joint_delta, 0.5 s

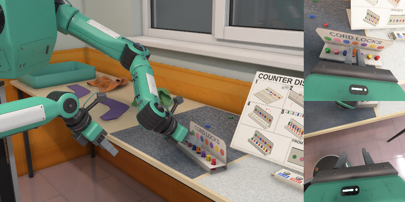R joints 15 59 -46 130 -138 52 12, 444 -190 113, 42 46 -78, 74 -68 0, 49. L joints 63 1 -99 67 17 -92 -65, 692 7 62, 66 46 -59, 57 -82 0, 13. Torso joints 677. Camera 766 -1111 552, -19 94 -29, 98 19 -2

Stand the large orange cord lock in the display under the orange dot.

R500500500500499500500500 L490495498482495513505497
